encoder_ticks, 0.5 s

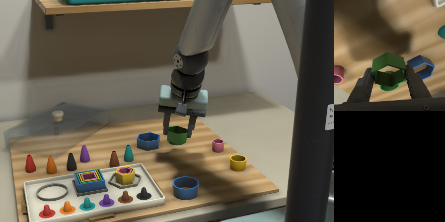R joints -35 21 -21 128 -1 12 39, 497 112 83, 38 -1 -92, 34 93 13, 47. Torso joints 515. Base. Camera -519 507 537, 88 -32 -35, -34 -94 0
1647,2283,1815,3500,2040,2182,2496,47,515,0,0,2048

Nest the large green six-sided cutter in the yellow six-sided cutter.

1265,2322,1622,3475,1955,2302,2841,40,515,0,0,2048
